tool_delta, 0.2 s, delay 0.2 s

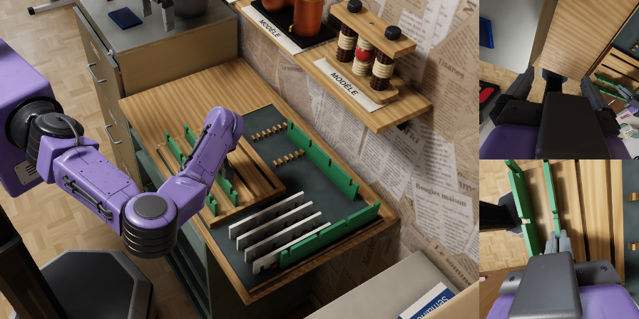R -78 942 861, -20 91 35, 86 -1 51, 8. L -228 735 1206, 0 100 0, 69 0 -72, 94. Base. Camera 1019, 0 74 67, 100 0 0

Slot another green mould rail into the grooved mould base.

R502500497500500500510 L501500500500500500500 B500500500
